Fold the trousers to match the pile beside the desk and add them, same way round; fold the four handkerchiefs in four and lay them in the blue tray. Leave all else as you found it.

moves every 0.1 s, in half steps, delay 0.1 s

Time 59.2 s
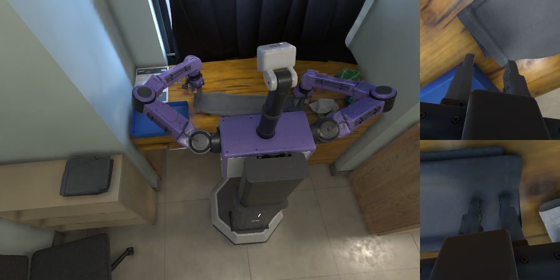C562 R620794463500600501600500508025e673709405 L473771471499600500576500435040e428695404

hold
R501506498
hold
R501506498499500502494
hold
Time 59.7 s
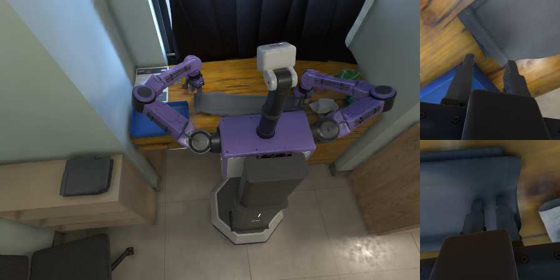C562 R620794463501600500600499508013e672709406 L473771471499600500576500435040e428695404

hold
R500506500500500500500
R500506500500500500495
hold
hold
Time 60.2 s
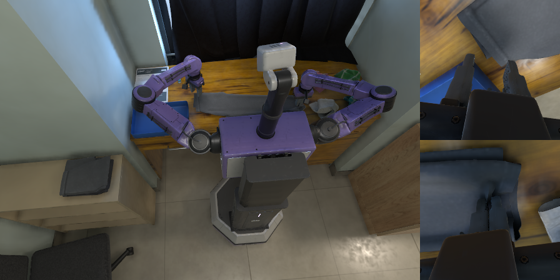C562 R620794463500600501600500508006e673709405 L473771471499600500576500435040e428695404

hold
R501506498500500500495
hold
hold
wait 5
R500500500497500501528
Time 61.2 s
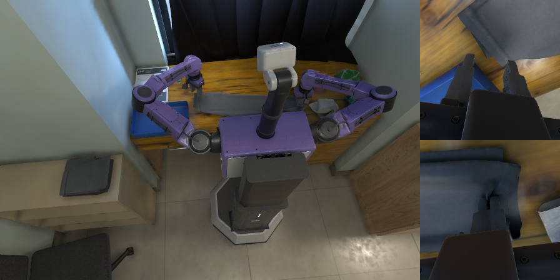C562 R620794463501600501600499508002e673709405 L473771471499600500576500435040e428695404

hold
R500498500497502501500
R502496501497502501538
R504488499499502504500
R506480500498500506500
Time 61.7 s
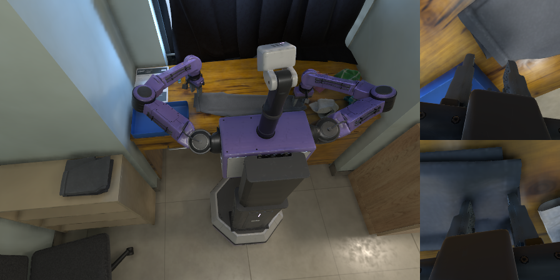C562 R620794463500600499600500508068e673709405 L473771471499600500576500435040e428695404

R506474500499500508500
R508476501499500508500
R508490501499500508500
R508506501
R508516501499500504500
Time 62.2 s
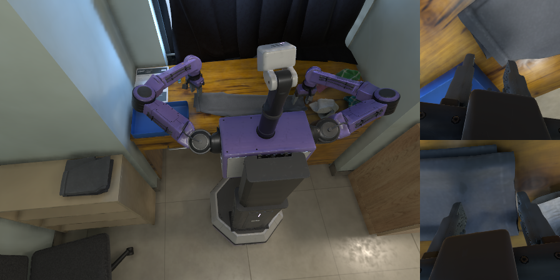C562 R622790463495600499600505508068e674709402 L473771471499600500576500435040e428695404

R506520500499500504500
R504514499
R503508499
hold
hold
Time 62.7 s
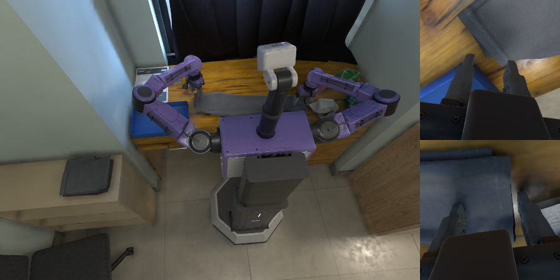C562 R623793463492600498599508508068e675710401 L473771471499600500576500435040e428695404

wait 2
R500502500
R500506500
R500508500
R500508500
R500506500
R500506500
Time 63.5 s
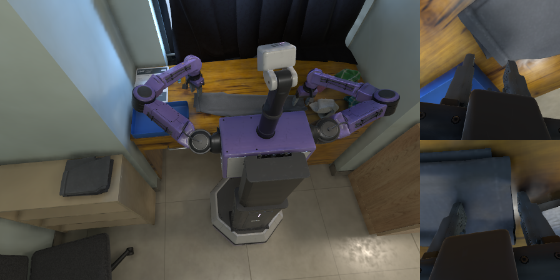C562 R623794464492600498599508508068e674710402 L473771471499600500576500435040e428695404

R498506499
R498508499
R498508499
hold
R498508499499500502500
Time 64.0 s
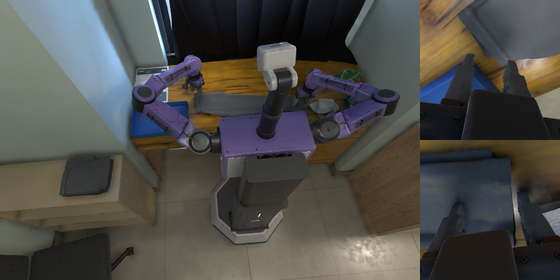C562 R623795464493600499599507508068e674710402 L473771471499600500576500435040e428695404

hold
hold
R494506498499500504492
R492504499500500506484
R486504497
R485504499500498506490
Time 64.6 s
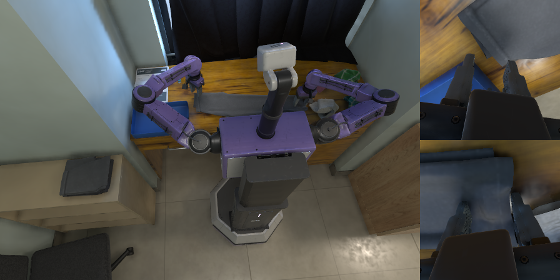C562 R623795464492600499599508507053e674710402 L473771471499600500576500435040e428695404

R484504499
R485504499499500504492
R485504499499500504500
R485504499498500506491
R485504499500498506500
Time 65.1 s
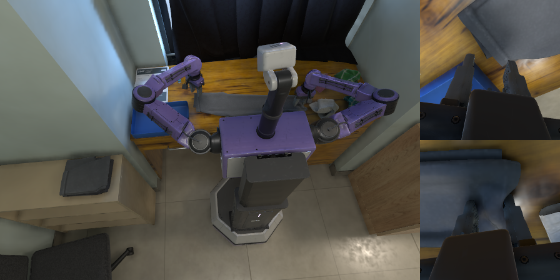C562 R620795463490599499599510507035e674710402 L473771471499600500576500435040e428695404

R488504498500500506500
R490504499
R494504500499500504500
hold
hold
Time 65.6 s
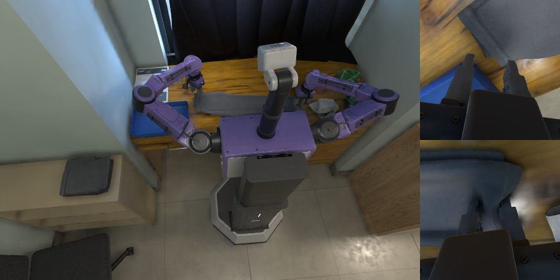C562 R618795463487599499599513507027e674710402 L473771471499600500576500435040e428695404

hold
R490504499501498504490
R485504499500498506490
R484502499499498508493
R486502497499500508492
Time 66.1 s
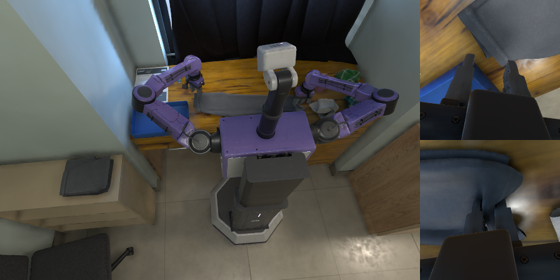C562 R617795463485599499598515508010e674710403 L473771471499600500576500435040e428695404

R490502499498500506495
R494502500499500502500
hold
R498502499
hold
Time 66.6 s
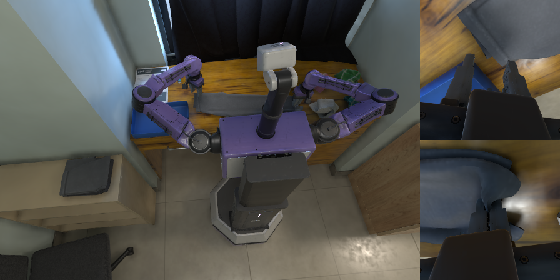C562 R615794463482598498598518508007e674710403 L473771471499600500576500435040e428695404

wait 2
R498490499501500496500
R496476499501500492500
R494466500502500488500
R492462499500500487500
R487456500501500485500
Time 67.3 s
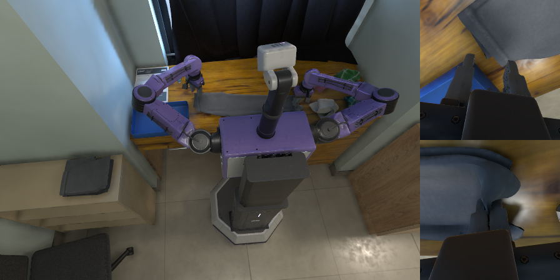C562 R615792463485599499599515508007e674709403 L473771471499600500576500435040e428695404

R479452499501500484500
R473448498502500482500
R469446498502500482500e480472529
R461448498501500479500e470462541
R453452497500500475500
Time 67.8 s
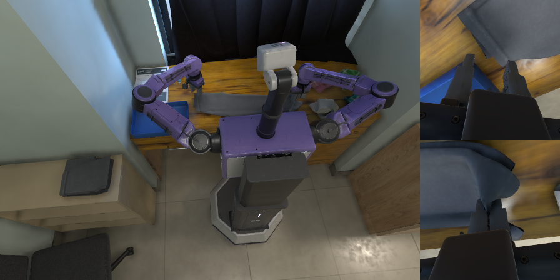C562 R611781463497600500600503508007e671703407 L473771471499600500576500435040e428695404

R448454498501500471500
R449458496502500473500
R463470496502500482500
hold
hold
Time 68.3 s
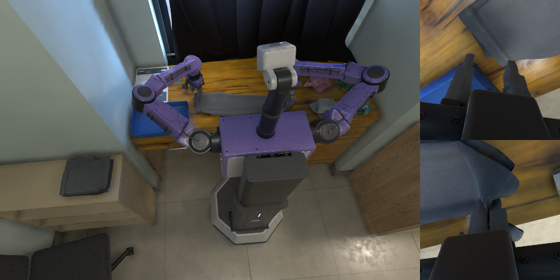C562 R601772462516599501598484508007e660692418 L473771471499600500576500435040e428695404

R500500500
hold
hold
R473496498499500489500
R451494496501500479500e429468550
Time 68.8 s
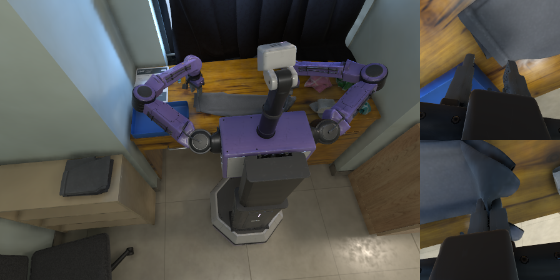C562 R600771462517599501598483508007e658691420 L473771471499600500576500435040e428695404

R430492496501500471500
R423494496504500470500
R422502495503500472500
R422512493502500475500e376482550
R422522493501500477500e375496545
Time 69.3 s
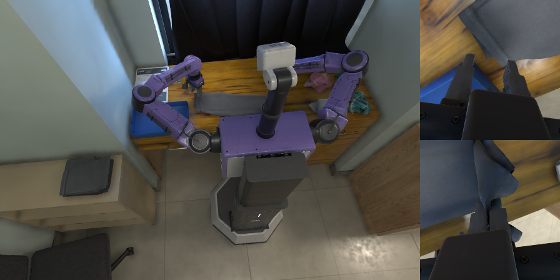C562 R585771461536593503593463507007e633682433 L473771471499600500576500435040e428695404

R422526493501500479500e382506537
R429532493501498484500e393516530
R437540494502498488500e412524524
R447546495503500492500e426530520
R453548497501500496500e436534517
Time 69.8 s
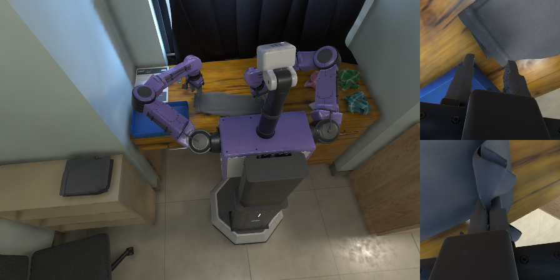C562 R571776460548588503587452507007e614685438 L473771471499600500576500435040e428695404

R461544498501500498500e449532513
R469540498e463532511
R475538498
R482536498
R488526498
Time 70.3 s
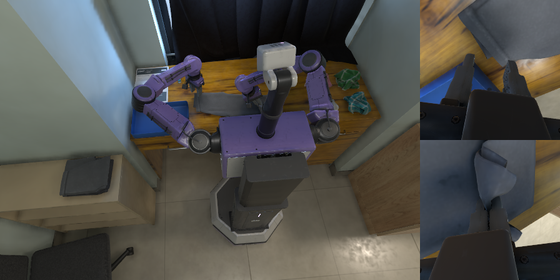C562 R563786459550586504586450507007e603691441 L473771471499600500576500435040e428695404

hold
hold
hold
R500500500501500504527
R500500500499500510500
